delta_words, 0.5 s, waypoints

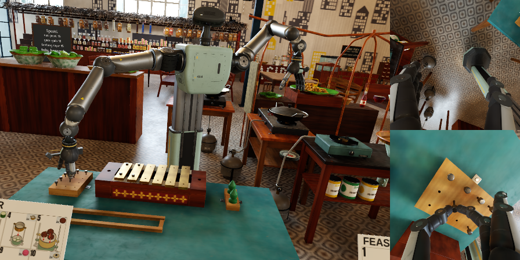R -530 645 1158, -7 100 7, -64 -9 76, 6, tips 0 -13 143, 23 84 143, 0 10 145, -23 88 141. L 590 212 1628, 0 100 0, -91 0 -42, 126, tips 0 76 145, 23 -74 147, 0 -74 147, -23 -74 147. Base. Camera 1517, 3 31 95, 100 -9 0

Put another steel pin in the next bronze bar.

R right 68 up 57 near 7 tipaway 0 close 6t500526485i500506496m500462474r500499501 L right 0 tipaway 0 B500499500
